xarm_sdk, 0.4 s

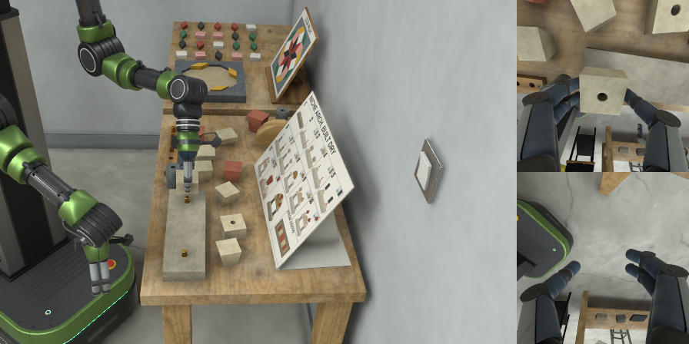R 518 -175 734, 0 -10 -99, 84 -54 6, 65, tips 0 -42 145, 12 40 146, -12 40 146. L 539 134 867, -3 -2 -100, 67 -74 -1, 53, tips 0 34 145, 12 -35 147, -12 -35 146. Base. Camera 1279 -694 1772, -42 66 -62, 82 57 7
right.set_servo_cartesian([517.7, -174.7, 734.4, 176.7, 5.1, 57.2])
right.set_gripper_position(436)
right.move_thumb(0.0, -41.5, 145.2)
right.move_index(11.5, 40.3, 146.3)
right.move_middle(-11.5, 40.3, 146.3)
left.set_servo_cartesian([538.9, 133.5, 866.9, -179.7, 1.7, 41.9])
left.set_gripper_position(355)
left.move_thumb(0.0, 34.4, 145.1)
left.move_index(11.5, -35.3, 146.8)
left.move_middle(-11.5, -35.4, 146.4)
base.move(0.0, 0.0, 0.0)

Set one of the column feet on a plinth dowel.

right.set_servo_cartesian([517.5, -174.7, 734.5, 176.7, 5.0, 57.2])
right.set_gripper_position(438)
right.move_thumb(0.0, -41.8, 145.2)
right.move_index(11.5, 40.6, 146.3)
right.move_middle(-11.5, 40.6, 146.3)
left.set_servo_cartesian([545.7, 123.2, 848.2, -180.1, 0.1, 39.4])
left.set_gripper_position(254)
left.move_thumb(0.0, 19.4, 142.1)
left.move_index(11.5, -21.6, 144.6)
left.move_middle(-11.5, -22.6, 144.4)
base.move(-0.1, 0.0, 0.0)
